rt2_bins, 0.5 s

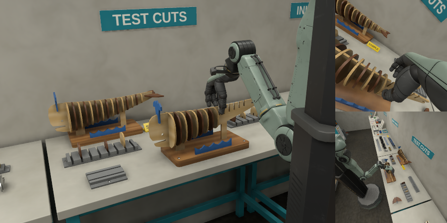R 508 177 967, 6 2 -100, 94 33 7, 60, tips 20 16 148, 28 103 150, 5 88 148, -16 91 146. Base. Camera -574 341 1307, 95 2 -31, 1 -100 -5

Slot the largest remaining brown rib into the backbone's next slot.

0 194 93 162 128 128 128 77 127 124 128 127 130 128 128 137 128 128 136 127 128 128 128
